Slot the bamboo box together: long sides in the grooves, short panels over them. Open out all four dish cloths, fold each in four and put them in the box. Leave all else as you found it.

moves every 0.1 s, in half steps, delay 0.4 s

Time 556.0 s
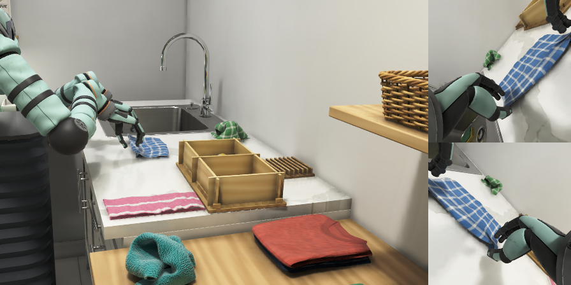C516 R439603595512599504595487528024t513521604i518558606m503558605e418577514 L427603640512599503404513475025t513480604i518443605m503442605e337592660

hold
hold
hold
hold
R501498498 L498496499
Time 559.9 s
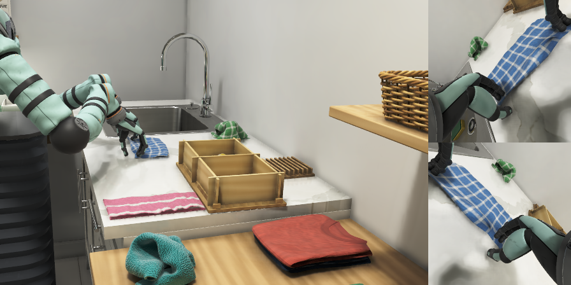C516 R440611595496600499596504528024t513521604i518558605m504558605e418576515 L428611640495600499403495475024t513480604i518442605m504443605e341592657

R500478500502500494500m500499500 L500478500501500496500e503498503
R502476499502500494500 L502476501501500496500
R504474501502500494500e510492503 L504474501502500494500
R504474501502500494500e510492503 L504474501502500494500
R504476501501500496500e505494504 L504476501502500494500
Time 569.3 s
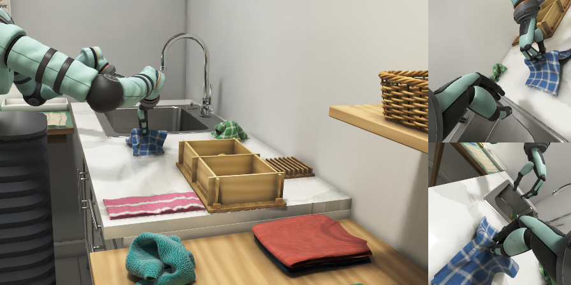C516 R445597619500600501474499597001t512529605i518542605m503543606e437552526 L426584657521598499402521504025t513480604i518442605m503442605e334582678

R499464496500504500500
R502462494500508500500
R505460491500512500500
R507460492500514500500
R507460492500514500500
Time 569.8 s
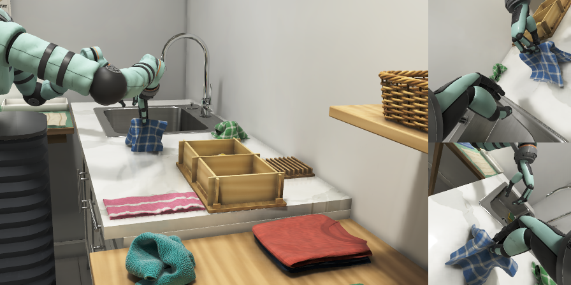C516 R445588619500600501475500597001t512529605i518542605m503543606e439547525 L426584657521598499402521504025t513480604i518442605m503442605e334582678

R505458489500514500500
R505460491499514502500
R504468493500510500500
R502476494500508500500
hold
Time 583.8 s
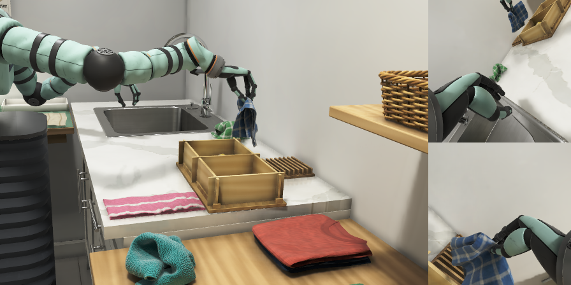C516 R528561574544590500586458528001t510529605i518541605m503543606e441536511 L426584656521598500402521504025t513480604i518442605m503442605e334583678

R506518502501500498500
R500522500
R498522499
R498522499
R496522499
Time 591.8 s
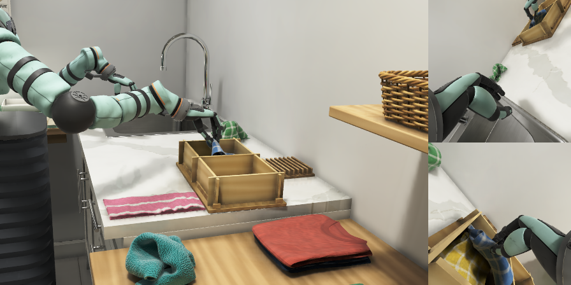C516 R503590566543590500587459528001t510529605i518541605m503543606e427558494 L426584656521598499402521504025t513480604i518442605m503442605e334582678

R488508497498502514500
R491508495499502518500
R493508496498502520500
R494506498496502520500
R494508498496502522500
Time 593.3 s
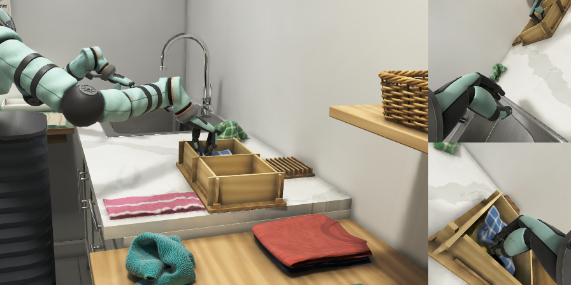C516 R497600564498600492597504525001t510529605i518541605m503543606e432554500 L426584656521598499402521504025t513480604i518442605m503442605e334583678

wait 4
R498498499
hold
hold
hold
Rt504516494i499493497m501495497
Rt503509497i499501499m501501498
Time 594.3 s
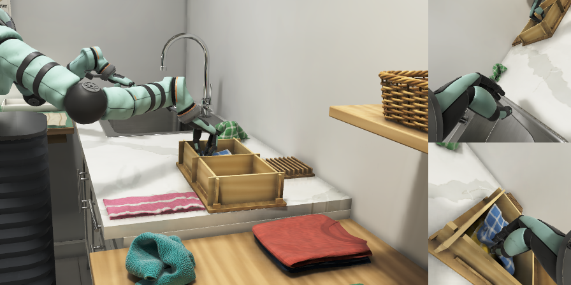C516 R497601564495600492597506525001t510529605i518541605m503543606e432554501 L426584656521598499402521504025t513480604i518442605m503442605e334583678

R500496500499500502500t503500499i500510501m500508499
Rt503496500i500513501m500510500
Rt502494500i500511500m500509500
Ri500505500m500504500
R500498500t500498500
R500498500499500502500
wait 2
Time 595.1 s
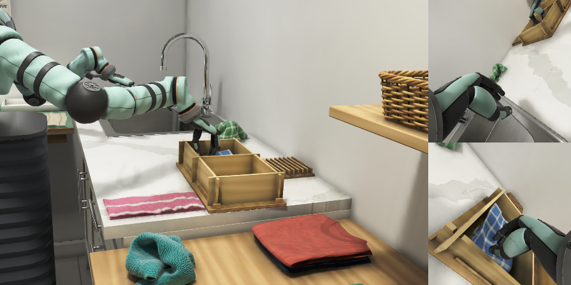C516 R497601564494599491597508525015t513526605i518554605m504554605e432554502 L426584656521598499402521504025t513480604i518442605m503442605e334583678

hold
R498492499
R498486499
R498482499502500501500
R498478499
R498476499502500501500
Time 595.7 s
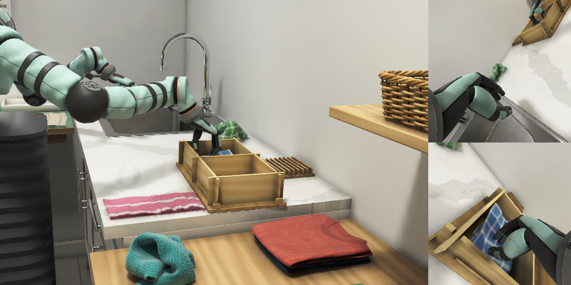C516 R497601564493599491597509525017t513524605i518554606m503554605e433553502 L426584656521598499402521504025t513480604i518442605m503442605e334583678

R499476498
R498474499502500499500
R499472502506500495500
R502468501506500495500
R502466501506500495500
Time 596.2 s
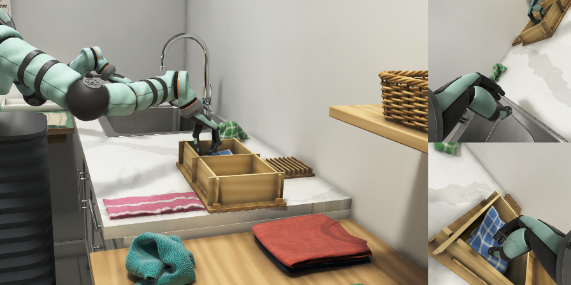C516 R498596564493599492597508525017t513524605i518554606m503554605e433551501 L426584656521598499402521504025t513480604i518442605m503442605e334583678

R499466502506500493500
R499468502506500493500
R500474500506500495500
R500480500
hold
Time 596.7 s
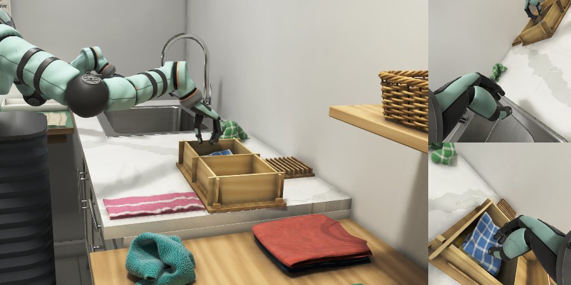C516 R498588564497600497597503525017t513524605i518554606m503554605e434549499 L426584656521598499402521504025t513480604i518442605m503442605e334583678

hold
R498496499
R498496499
Rt500498500i500502500m500502500 L500496500t500503500i500496500m500496500
R496490501502498499500t500497500i500504500m500504500 L511492499502502499500t500508500i500491500m500491500
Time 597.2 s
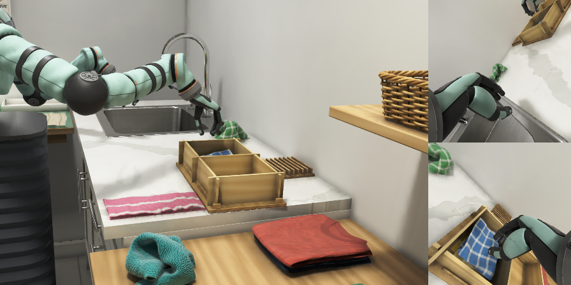C516 R499584565500600500597500525017t513524605i518554606m503554605e434548498 L426584656521598499402521504025t513480604i518442605m503442605e334583678

R491480502t500497500i500503500 L522488496503506497500
R487470500503496497500 L538482492506510493500
R487462500505494497500 L550476492509512492500
R487460500507492498500 L554474493509512490500
R485462502505492497500 L554474493509510490500
R485460502505494497500 L552474492509510490500
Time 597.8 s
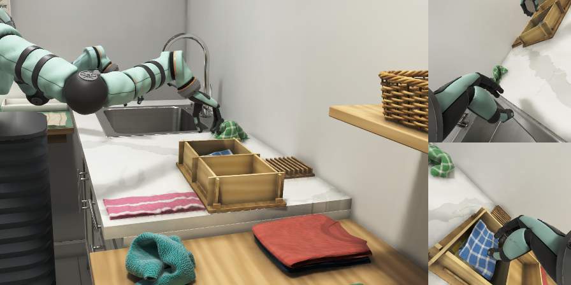C516 R498580565501600502596498527023t513522605i518557606m503558605e434547496 L432582656523597501403523509040t513487604i518434605m503434605e339581679

R485458502507492498500 L552474492509512490500
R485460502505492497500 L552476492509512490500
R485460502504494499500 L552476492509512490500
R482460503506494500500 L554476493509512490500
R482460503507492498500 L555476491509512490500
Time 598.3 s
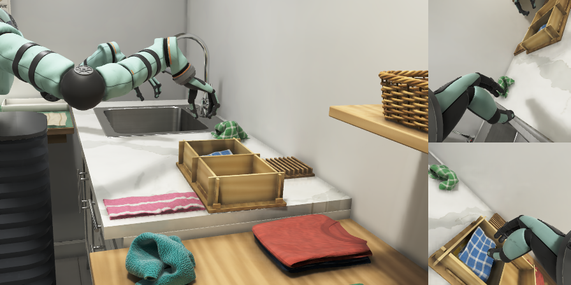C516 R494570566504600507594494534024t513521605i518557606m503558605e433543492 L448575654532595506407530522041t513487604i518433605m503433605e352576679

R479460506510494501500 L553482489509512490500
R474460511514496502500 L553486489509512490500
R471460512516494503500 L556488487509512490500
R469460512517494505500 L556490487509512490500
R469460512515496505500 L556490487509510492500
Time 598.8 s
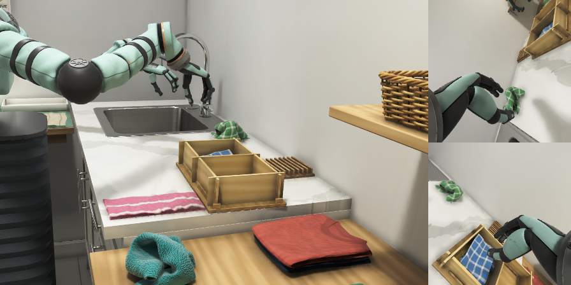C516 R490559567504599514592491539024t513521605i518557606m503558605e433539489 L464570651541591510413535535041t513487604i518433605m503433605e364570677

R471458512515496505500 L556490487509510492500
R471458514517494505500 L555490489509512490500
R471460514517494505500 L556490487509512490500
R471460514515496505500 L556490487509512490500
R471460512515496505500 L551492488509512490500
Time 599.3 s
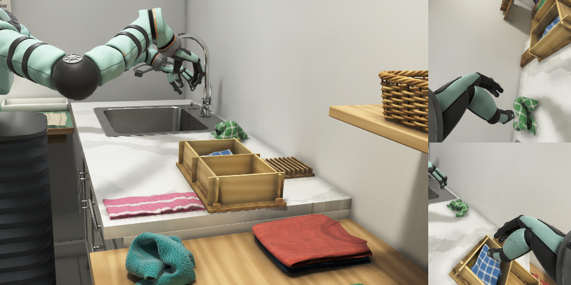C516 R483549571500596529590487541024t513521605i518557606m503558605e432537486 L481568647549586513420537548041t513487604i518433605m503433605e376563673

R476468512513496504500 L542492492507508492500
R481476507510498503500 L529492494504506495500
R488486505 L514494496
L500496500
L495498503501500498500
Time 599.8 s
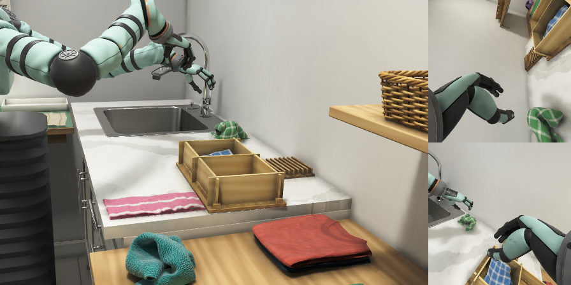C516 R476539575495590543589485543024t513521605i518557606m503558605e431535484 L496566644557581515429539559041t513487604i518433605m503433605e386554667

hold
L496496501
hold
hold
hold
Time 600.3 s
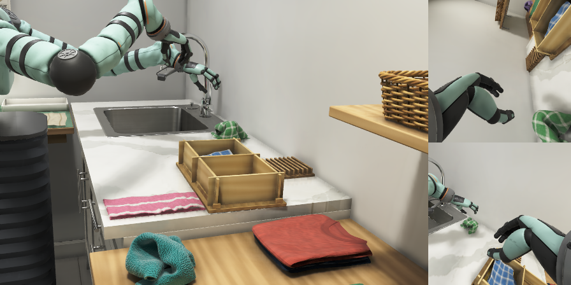C516 R474538576494589545589484543024t513521605i518557606m503558605e431535484 L499566643559580514431540560041t513487604i518433605m503433605e387553666

R495496503 L495496503
hold
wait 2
R498498501 L496498499
R498506501e501502498 L496506499e503508497
R498520501e501504490 L498520501e504520499
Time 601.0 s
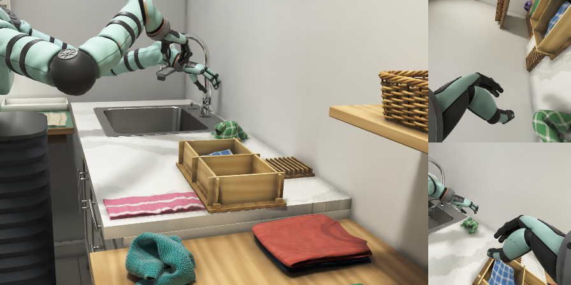C516 R474538576494589545589484543024t513521605i518557606m503558605e431535484 L498566644559580514431540560041t513487604i518433605m503433605e387553666

R498534499e501510488 L498536501499500502500e505534504
R500544500e503520488 L498546501e505544506
R499546502e503526490 L499546502e504546507
R498540501e504526493 L498540501e504544507
R496534501500498500500e506526495 L496534501e504542507
R496532501e505526497 L496534501e506542508
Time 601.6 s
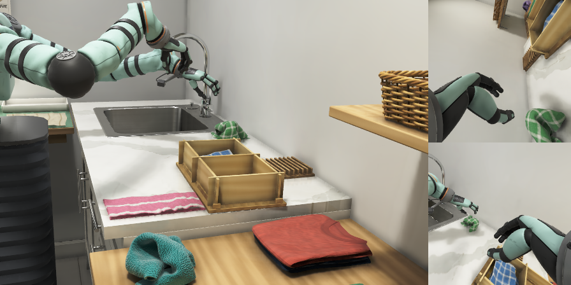C516 R475546576494589545589485543024t513521605i518557606m503558605e431537482 L498574643558580514431539560041t513487604i518433605m503433605e387560667

R496534501e507528498 L496534499e506542508
R498532501e507528498 L498532499e507542511
R498534501e507530498 L498534501e507544511
R498536499e507530496 L498534501e507544511
R496532501e506526495 L496530501e507542512
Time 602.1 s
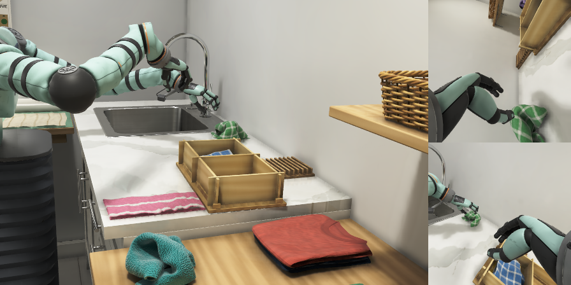C516 R475558576494589544589484543024t513521605i518557606m503558605e432544480 L498586643558580514431539560041t513487604i518433605m503433605e388573669

R494524500e507522498 L496522501e508540515
R494510500e505512497 L496508499501500498500e509526513
R496498501e504502501 L496498499
Re502500501
L494496500
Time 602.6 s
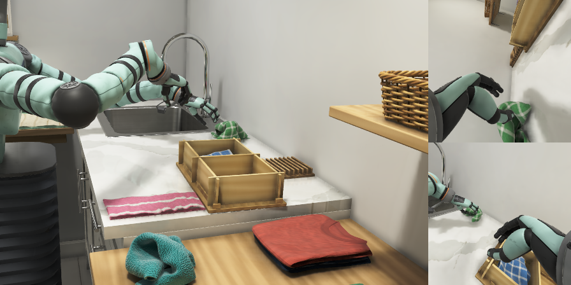C516 R475567576494589545589484543024t513521605i518557606m503558605e433551478 L498596644558580514431539560041t513487604i518433605m503433605e390585673

hold
hold
L504506501
L508510502
L509516505
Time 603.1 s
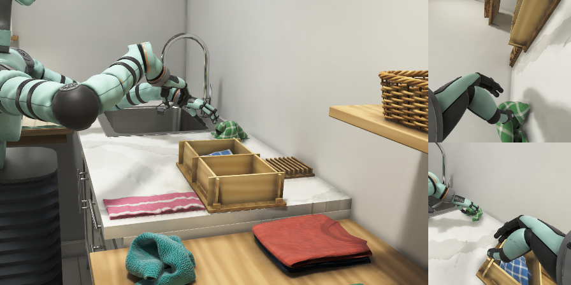C516 R474567576494589545589484544024t513521605i518557606m503558605e434551478 L498595644558580515431539560041t513487604i518433605m503433605e390587674

L513520506
L515522506
L515522506
L515522505
L513522504
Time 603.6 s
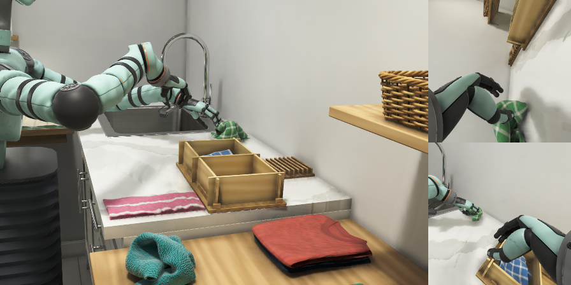C516 R474567576494589545589485544024t513521605i518557606m503558605e434551478 L501599644558580514431539560041t513487604i518433605m503433605e391587673

L509518505498502499500
L507512504
L505510504500500500500
L505510504
L505510504
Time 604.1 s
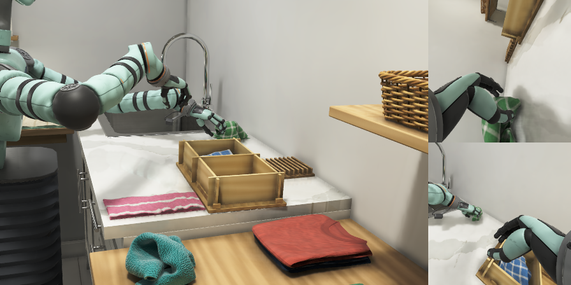C516 R474567576494589545589485544024t513521605i518557606m503558605e434551478 L506606645558580514431540561041t513487604i518433605m503433605e394586670

L503508503
L502506501
L502506501
Lt501502501
hold
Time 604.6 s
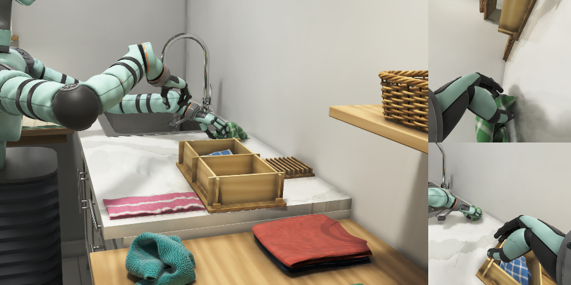C516 R474567576494589545589485544024t513521605i518557606m503558605e434551478 L508609646558580513431540561041t512487604i518433605m503433605e395585667

Lt502503501
hold
Lt503499500i500503500m500503500
Lt502496500i500505500m500505500
Li500505500
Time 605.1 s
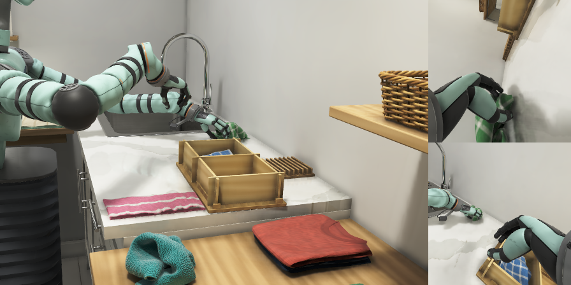C516 R474568576494589545589485544024t513521605i518557606m503558605e434551478 L509609646558580514431540561040t511486604i518433605m503433605e396584666

Lt502496500i500505500m500505500
Lt502497500i500505500m500505500
Lt502497500i500505500m500505500
Lt502497501i500505500m500505500
Li500505500m500505500
Lt502497500i500505500m500505500
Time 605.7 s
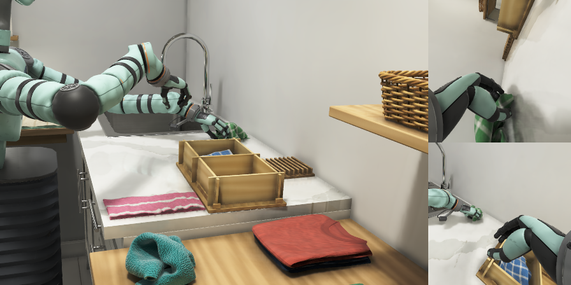C516 R474568576494589545589485544024t513521605i518557606m503558605e434551478 L509610646558580514431539561029t511481604i518439605m503439605e396584666

L496500501t502495500i500505500m500505500
Li500506500m500505500
Lt501496500i500506500m500505500
Lt501496500i500506500m500505500
Lt501496500i500506500m500505500
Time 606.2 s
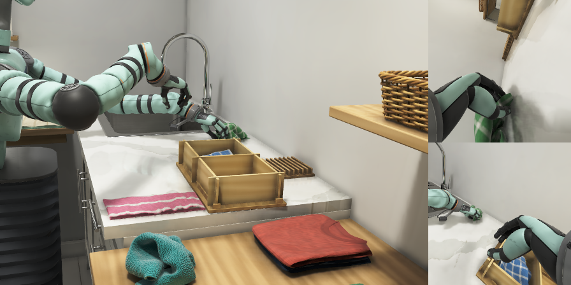C516 R474568576494589545589485544024t513521605i518557606m503558605e434551478 L509610646558580514431540561017t511477604i518447605m503447605e396584666

Lt501496500i500506499m500505500
Lt500496500i500507498m500505500
Lt500495500i500506498m500505500
Lt500494500m500506500
Lt500497499i499501500m500502499
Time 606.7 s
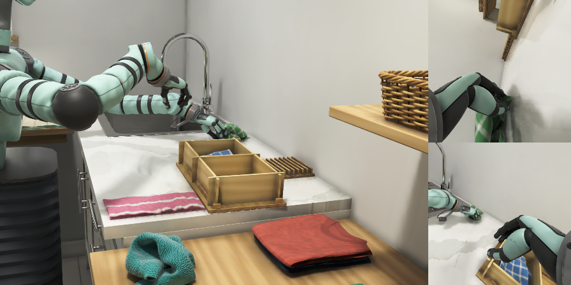C516 R474568576494589545589485544024t513521605i518557606m503558605e434551478 L509610646558580514431540561003t512471604i518455606m503455605e396584666

Lt501491497i499505498m501504497
Lt501486496i499509497m501506497
Lt501486496
hold
Li498509497m501507497
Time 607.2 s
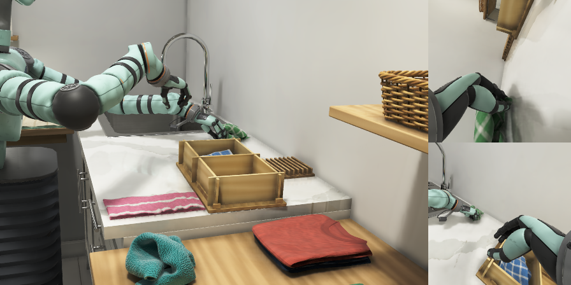C516 R474568576494589545589485544024t513521605i518557606m503558605e434551478 L509610646558580514431540561000t512470605i518457606m503458606e396584667

Lt501485495
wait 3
L496492501t502483494i499509496m500508495
L494486500t502482494
L492480500
L492476500
L492474500
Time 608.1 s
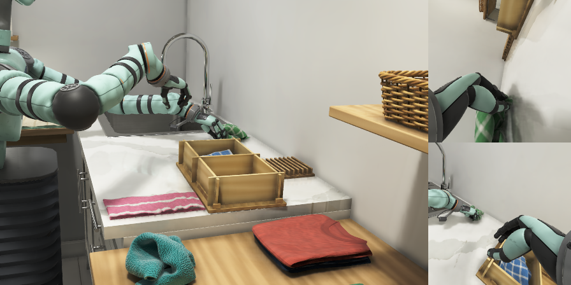C516 R474568576494589545589485544024t513521605i518557606m503558605e434551478 L509610646558580514431540561000t512470606i518459605m504458607e396584667

L492474500
L490472499
L490468499499500502500
L486462498497498503500
L484454497494498507500
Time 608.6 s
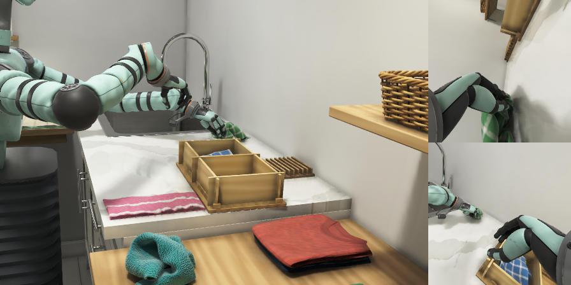C516 R474568576494589545589485544024t513521605i518557606m503558605e434551478 L508605646558580514431540561000t513470606i520459605m504457607e395584669

L484450499495498509500
L482448499496498507500
L482450497494498507500
L482450499493498508500
L482450499495498509500
